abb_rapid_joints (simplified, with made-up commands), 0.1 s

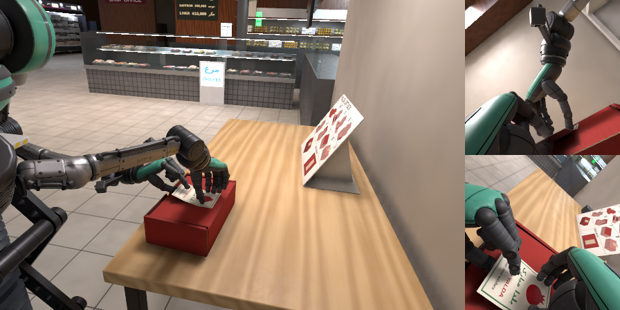R joints 59 1 -73 62 68 -47 -26, 494 177 96, 6 7 -100, 24 97 8, 35, tips 15 21 124, 21 72 125, 4 72 125, -13 72 121, -27 75 109. L joints -28 -2 4 108 149 -22 -145, 431 190 100, 85 -16 -50, -51 1 -86, 2, tips 15 -34 123, 16 -57 125, 6 -45 63, -10 -43 56, -22 -42 50. Torso joints 332. Base. Camera 603 -472 487, -6 92 -39, 100 8 4
T_ROB_R: MoveAbsJ [58.9,1.4,-73.2,61.8,68.1,-46.9,-26.3], v10, fine, tool0;
T_ROB_R: g_MoveTo 35.3;
T_ROB_R: Set_thumb [14.8,21.5,124.3];
T_ROB_R: Set_index [21.0,71.7,125.3];
T_ROB_R: Set_middle [4.0,72.0,125.3];
T_ROB_R: Set_ring [-12.8,72.4,121.4];
T_ROB_R: Set_little [-27.3,74.6,109.4];
T_ROB_L: MoveAbsJ [-27.6,-1.6,3.6,107.6,149.0,-22.4,-145.0], v10, fine, tool0;
T_ROB_L: g_MoveTo 1.7;
T_ROB_L: Set_thumb [15.4,-34.4,123.3];
T_ROB_L: Set_index [16.2,-57.2,125.1];
T_ROB_L: Set_middle [6.1,-45.0,63.1];
T_ROB_L: Set_ring [-10.0,-43.2,55.8];
T_ROB_L: Set_little [-22.0,-42.0,50.4];
Set_torso [332.0];
Set_base [0.0,0.0,0.0];

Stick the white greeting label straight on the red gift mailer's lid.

T_ROB_R: MoveAbsJ [58.5,1.2,-73.2,61.2,68.3,-46.3,-27.0], v30, fine, tool0;
T_ROB_R: g_MoveTo 34.8;
T_ROB_R: Set_thumb [15.1,21.8,124.4];
T_ROB_R: Set_middle [4.0,72.0,125.2];
T_ROB_R: Set_ring [-12.7,72.4,121.3];
T_ROB_R: Set_little [-27.3,74.7,109.4];
T_ROB_L: MoveAbsJ [-28.1,6.7,-1.1,114.5,147.4,-6.3,-138.5], v400, fine, tool0;
T_ROB_L: g_MoveTo 1.8;
T_ROB_L: Set_thumb [16.5,-34.8,123.3];
T_ROB_L: Set_index [15.6,-57.1,125.2];
T_ROB_L: Set_middle [6.1,-45.0,63.0];
T_ROB_L: Set_ring [-10.2,-43.4,55.7];
T_ROB_L: Set_little [-21.6,-42.0,50.3];
Set_base [0.0,-0.1,0.0];
